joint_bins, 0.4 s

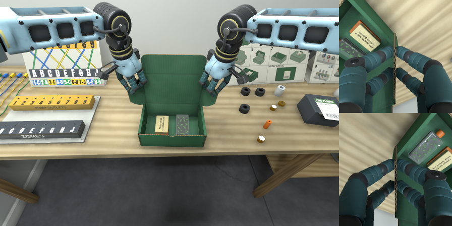R joints 120 29 -122 83 -66 70 100, 566 -143 192, 15 5 -99, -57 82 -4, 0, tips 19 -6 131, 19 8 130, -19 7 131, -19 -6 131. L joints 117 24 -119 77 -66 72 94, 575 121 194, 13 -5 -99, 66 75 5, 0, tips 19 6 130, 19 -8 130, -19 -8 131, -19 6 130. Torso joints 711. Base. Head 0 48. Camera 133 0 558, 66 0 -75, 0 -100 0

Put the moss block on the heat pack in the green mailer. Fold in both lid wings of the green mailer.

140 127 118 153 116 111 210 0 128 128 128 128 128 128 128 128 128 128 128 128 141 128 117 153 121 112 201 0 128 128 128 128 128 128 128 128 128 128 128 128 128 128 128 128 128 128
